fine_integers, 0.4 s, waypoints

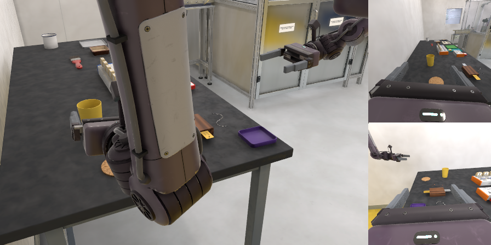R 413 -159 1046, 28 95 -12, 96 -27 3, 110. L 355 426 1077, 96 -26 -11, -27 -96 -12, 110. Camera -159 645 1344, 70 -54 -47, -62 -78 -2
41348,-15938,104604,-15008,-11639,-13646,11000,35454,42646,107671,22298,-4350,20338,11000

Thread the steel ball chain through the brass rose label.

47954,-12377,97548,-20337,-11454,-11575,8200,35406,42725,107649,22303,-4322,20344,11000
